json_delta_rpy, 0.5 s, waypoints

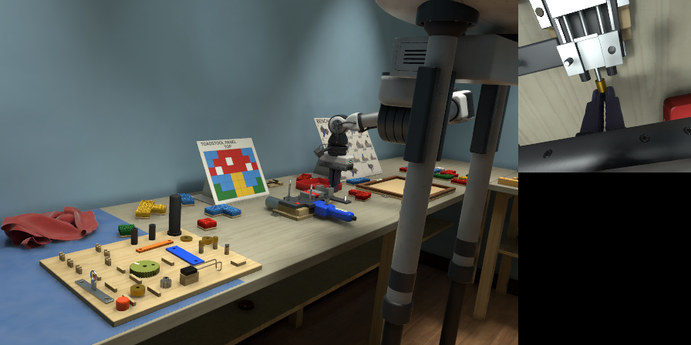R 615 -268 58, 0 -2 -100, 100 7 0, 5. Base. Camera -255 925 397, 71 -68 -20, -68 -73 7

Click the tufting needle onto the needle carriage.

{"arm": {"position": {"x": 0.5, "y": -0.2, "z": -0.2}, "rotation": {"roll": 1.5, "pitch": 0.1, "yaw": -0.4}, "grip": 0.00}, "base": {"forward": 0.0, "left": 0.3, "turn_left": 0.1}}
